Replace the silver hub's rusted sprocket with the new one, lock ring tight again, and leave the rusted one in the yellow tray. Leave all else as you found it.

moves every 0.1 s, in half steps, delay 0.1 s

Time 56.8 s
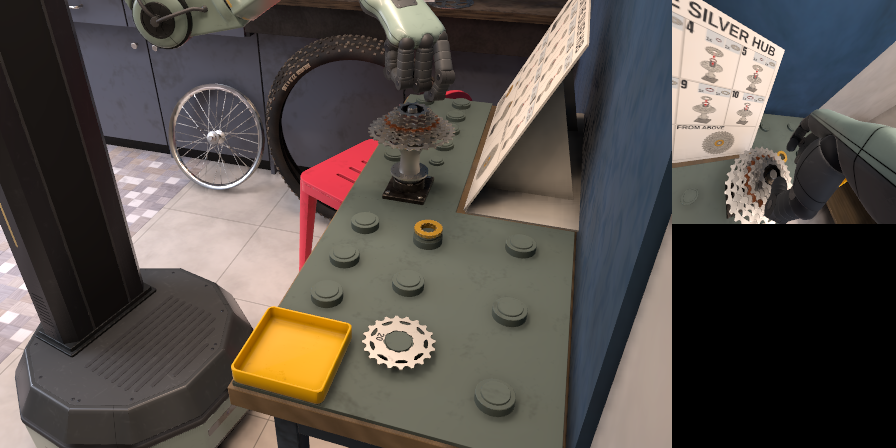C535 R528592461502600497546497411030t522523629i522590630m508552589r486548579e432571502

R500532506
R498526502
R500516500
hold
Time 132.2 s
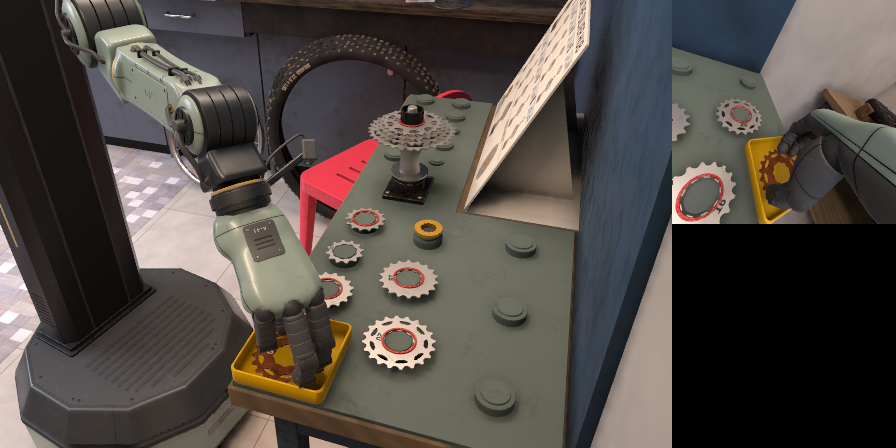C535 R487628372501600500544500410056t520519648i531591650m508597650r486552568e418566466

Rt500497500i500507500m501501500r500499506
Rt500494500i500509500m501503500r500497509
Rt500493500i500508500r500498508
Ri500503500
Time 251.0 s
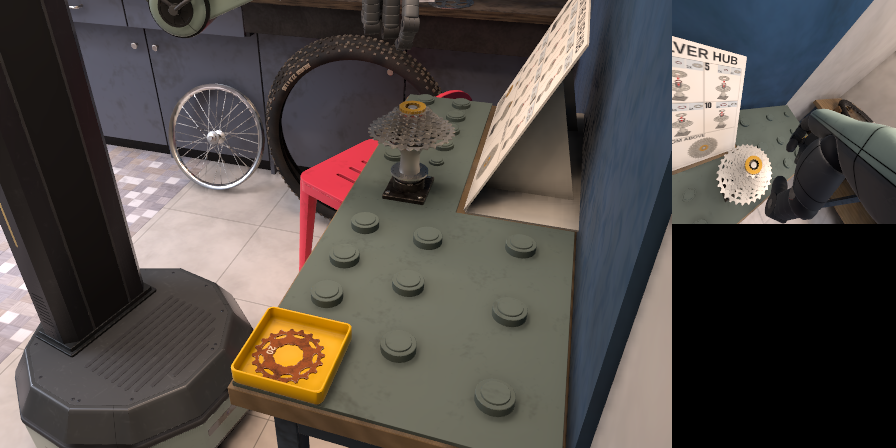C535 R519574465501600500524499403028t522524629i522589630m508552589r486549579e439568505

hold
R500500500
hold
hold
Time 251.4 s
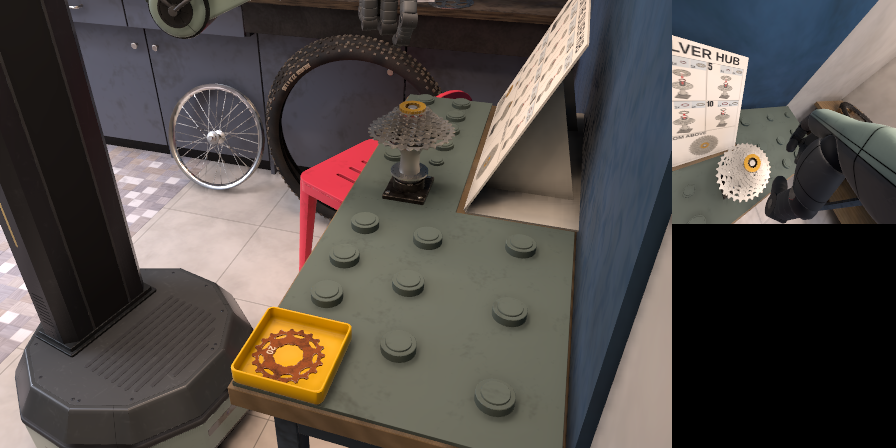C535 R519573466500600499526499403028t522524629i522589630m508552589r486549579e439568505

hold
hold
hold
hold
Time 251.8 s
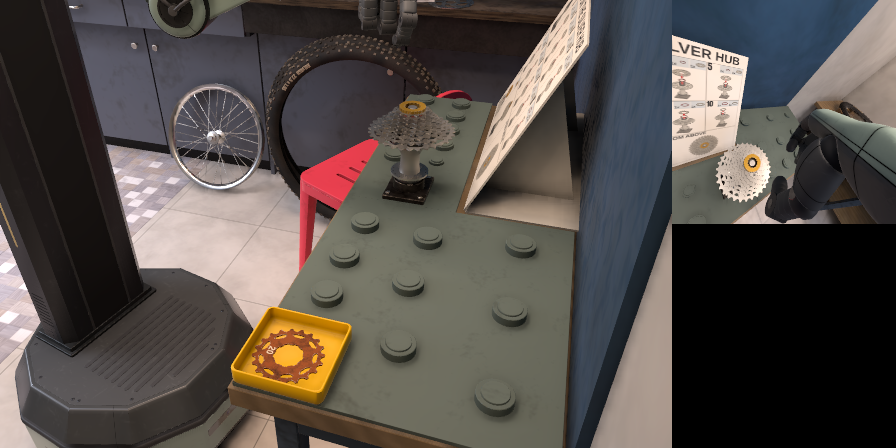C535 R519573466500600500526500403028t522524629i522589630m508552589r486549579e439568505

hold
hold
hold
hold
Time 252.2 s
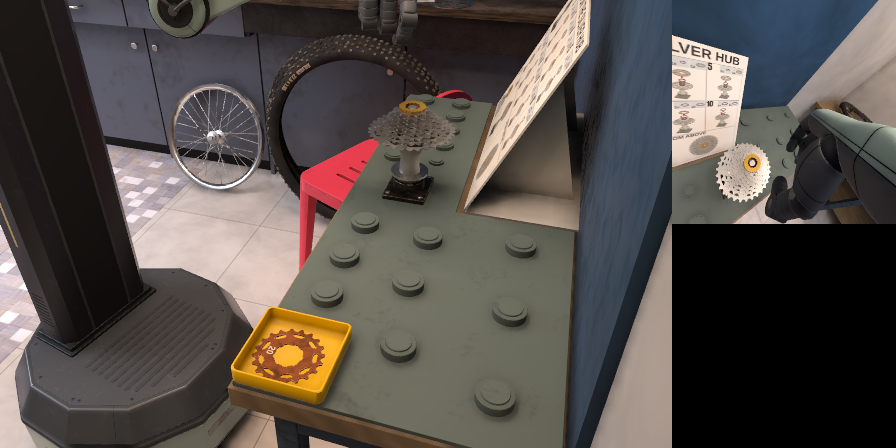C535 R519573466500600500526500403028t522524629i522589630m508552589r486549579e439568505

done
